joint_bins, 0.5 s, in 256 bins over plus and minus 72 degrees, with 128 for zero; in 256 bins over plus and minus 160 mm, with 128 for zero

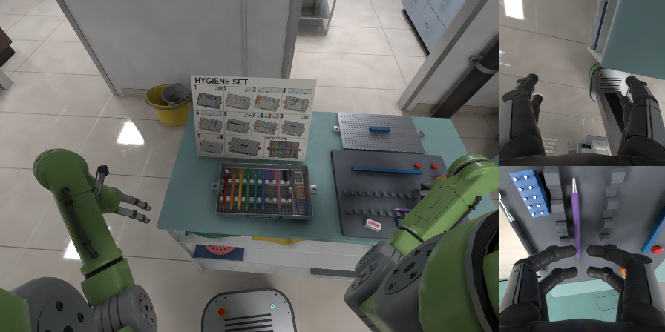R joints 55 10 15 87 135 119 94, 348 -615 920, 8 -26 -96, 98 -17 12, 13, tips 18 -14 131, 18 14 130, -18 15 131, -18 -14 131. L joints 25 -36 76 75 64 -152 129, 382 334 988, 0 0 -100, 0 -100 0, 126, tips 18 74 147, 18 -74 147, -18 -74 147, -18 74 147. Torso joints 802. Base. Head -6 57. Camera 102 -8 1635, 54 -5 -84, -10 -100 0

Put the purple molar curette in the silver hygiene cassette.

128 128 127 127 129 125 130 25 128 128 128 128 128 128 128 128 128 128 128 128 128 128 128 128 128 128 128 255 128 128 128 128 128 128 128 128 128 128 128 128 128 128 128 128 128 128
